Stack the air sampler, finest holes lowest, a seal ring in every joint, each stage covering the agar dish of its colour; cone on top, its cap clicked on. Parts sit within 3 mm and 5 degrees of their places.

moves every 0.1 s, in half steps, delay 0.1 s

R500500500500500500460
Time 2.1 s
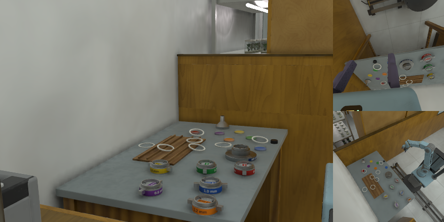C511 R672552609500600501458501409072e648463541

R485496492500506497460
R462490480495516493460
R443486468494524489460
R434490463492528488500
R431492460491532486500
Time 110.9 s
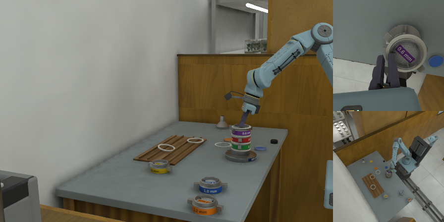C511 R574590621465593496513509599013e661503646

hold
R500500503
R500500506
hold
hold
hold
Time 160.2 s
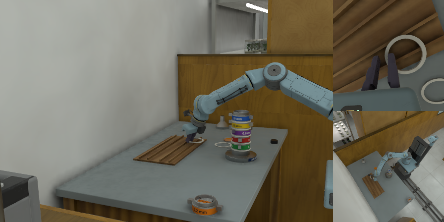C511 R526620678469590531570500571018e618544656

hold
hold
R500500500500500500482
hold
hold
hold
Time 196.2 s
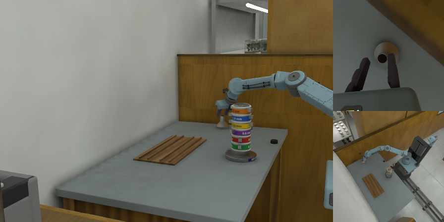C511 R580607763477584550590499543040e652556683

R500522500
R500516500
R500512500
hold
hold
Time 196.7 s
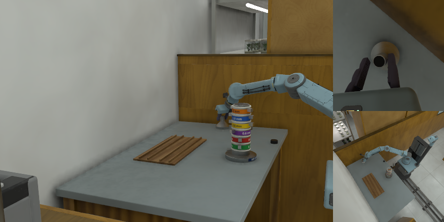C511 R580613763477584550590499543040e652558684

R500500500
hold
R500500500499500501470
hold
hold
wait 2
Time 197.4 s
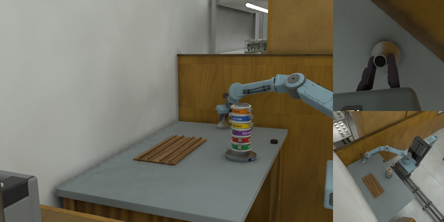C511 R580613763477584549590500543024e652558684

hold
hold
hold
R500490500
R500480497e506494500
R500472476500498500500
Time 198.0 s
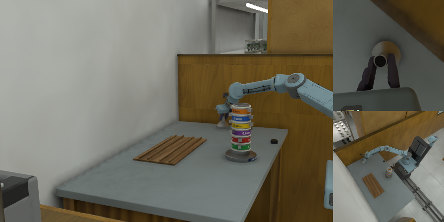C511 R580612763477584549590500543024e652558684

R502472453500496500500
R500462428500494500500
R501458412500490500500
R502452402500488500500
R502448402499488499500e536420465
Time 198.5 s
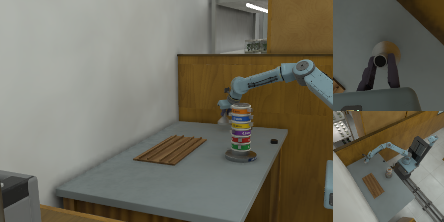C511 R580602746473583548587500549024e660543680

R500446404499488499500e532430464
R502444405500488500500
R500442404500486500500
R499440408500486500500
R499440408499486501500
